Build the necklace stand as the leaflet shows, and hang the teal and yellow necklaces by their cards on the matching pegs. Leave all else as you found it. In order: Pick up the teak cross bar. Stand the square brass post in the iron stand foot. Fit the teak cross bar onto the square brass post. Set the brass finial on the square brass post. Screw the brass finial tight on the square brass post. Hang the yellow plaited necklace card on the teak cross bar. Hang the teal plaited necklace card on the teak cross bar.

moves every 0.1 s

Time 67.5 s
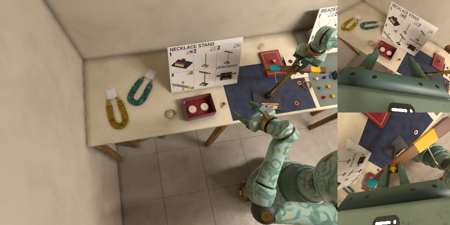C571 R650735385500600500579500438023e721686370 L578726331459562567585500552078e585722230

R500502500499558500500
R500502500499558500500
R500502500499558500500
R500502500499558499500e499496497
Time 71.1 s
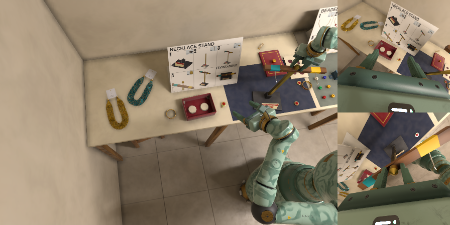C571 R651735385500600500594500467036e719702372 L578726332459562567585500552078e585722230

R500500500502441500500e496510498
R500500499501441501500e498506499
R501500499501441501500e500500501
R501500500501441501500e500498501
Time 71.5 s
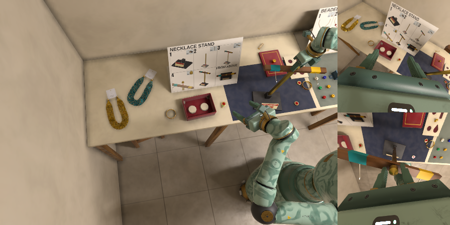C571 R651735385500600500585500553036e718704372 L578726332459562567585500552078e585722230

R501500500501441500500e500499500
R500499500501441501500e499501500
R500499499501441501500e500500500
R501499499501441501500e499501500
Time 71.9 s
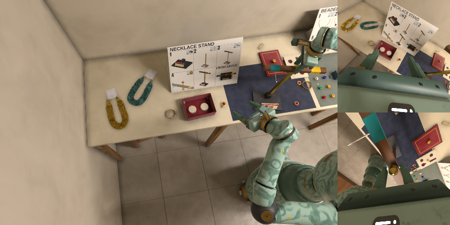C571 R650735385500600500513500599036e718704372 L578726332459562567585500552078e585722230

R501499500501446501464e499502500
R500500500500466500500
R500500500500488500500
hold
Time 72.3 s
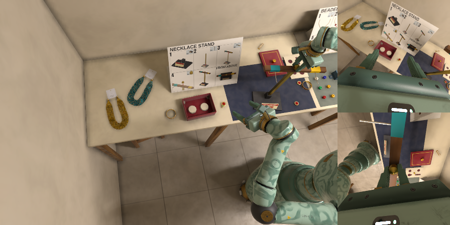C571 R650735385500600500472500596023e717705372 L578726332459562567585500552078e585722230

R501500500500504500500
R501500499500524500500
R500500499499547500500
R500500500499557499500
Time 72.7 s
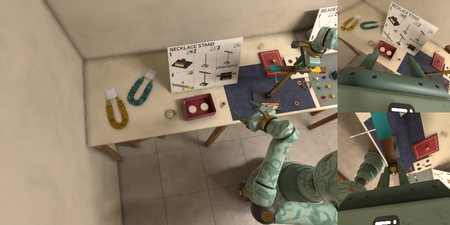C571 R650735385500600500518500598023e718702372 L578726332459562567585500552078e585722230

R500500500499559499500
R500500499499559500500
R500500499499559500500
R500500500499559500500
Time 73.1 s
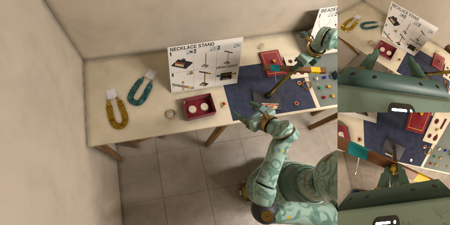C571 R651735385500600501588500548023e720696372 L578726332459562567585500552078e585722230

R500500500499558500500
R500500499499558500500
R500500499498559500500
R500500499498559500500
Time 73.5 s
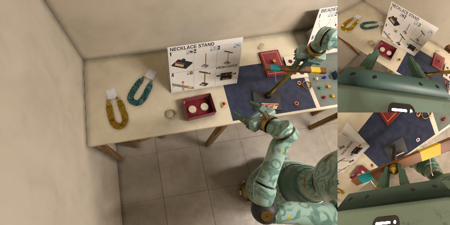C571 R651735385500600500593501462023e721690372 L578726331459562567585500552078e585722230

R500500500499559499500
R500500499499559499500
R500500499499558499500e499482493
R501500499498558500500
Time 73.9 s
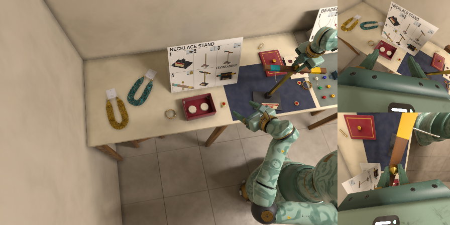C571 R650735385500600501530501405023e721683369 L578726332459562567585500552078e585722230

R501500500498559500500
R500500500498559499500e498493495
R500500500499559499500e498498498
R500499499499559500500e500501501
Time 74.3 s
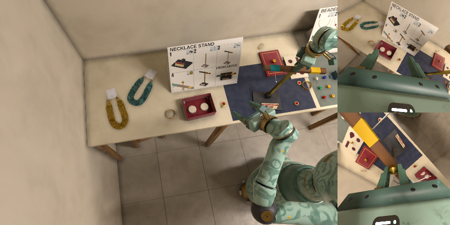C571 R650735385500600501445501417023e721679368 L578726332459562567585500552078e585722230

R501499499499559500500e501501501
R501499499499559500500e500500500
R500499499499559500500e500498499
R500499499499559500500e500500500
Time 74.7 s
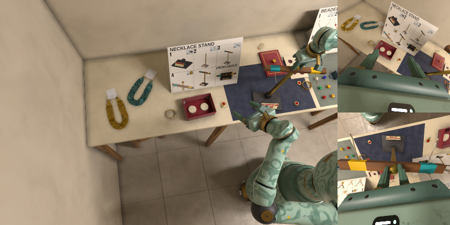C571 R651735385500600501400500490023e721679367 L578726332459562567585500552078e585722230

R500499500499555500500e500504502
R501499500499534500500
R501499500499512501500
R501499499500502500500
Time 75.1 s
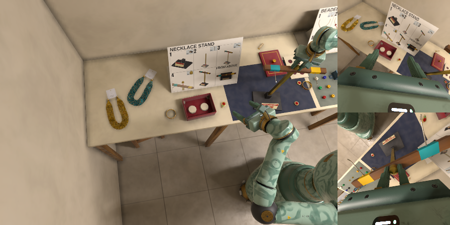C571 R651735385500600500405500531022e721680368 L578726332459562567585500552078e585722230

R500499499
R500499499500500500500
hold
R501499500500500500514
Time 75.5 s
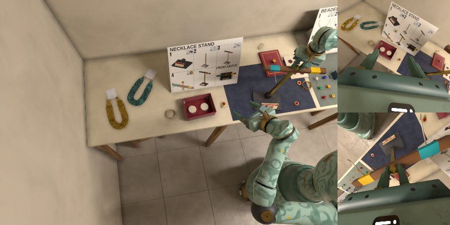C571 R651735385500600500405500531022e721680368 L578726332459562567585500552078e585722230

hold
R500499499
hold
R500500500500496500500
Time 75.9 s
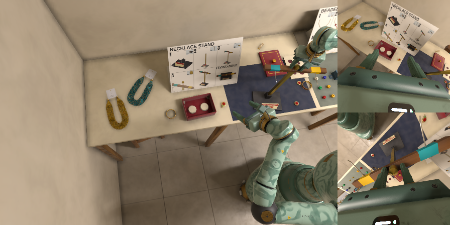C571 R650735385500600500405500531036e721679368 L578726332459562567585500552078e585722230

R501500500500475500500
R501500500501453501500
R501499500501443501500
R501499499501442500500
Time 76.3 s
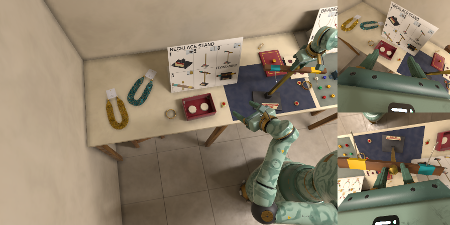C571 R650735385500600500407500464036e721684370 L578726332459562567585500552078e585722230

R501500500501442500500
R501500500501441500500
R501500500501441501500
R500500500501441501500
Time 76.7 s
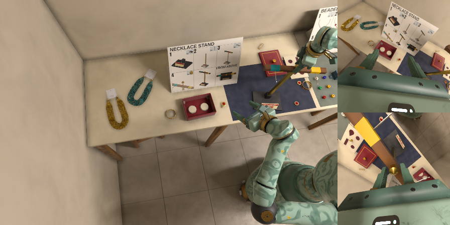C571 R651735385499600500469500405036e721691372 L578726332459562567585500552078e585722230

R500500500501441500500
R500499499501441500500
R501500499501442500500
R501500500501442501500
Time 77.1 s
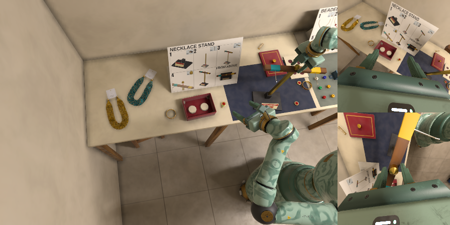C571 R651735385500600500554500416036e720697372 L578726332459562567585500552078e585722230

R501500500501441501500
R501500500501441501500
R501500500502441500500
R500500499502442500500
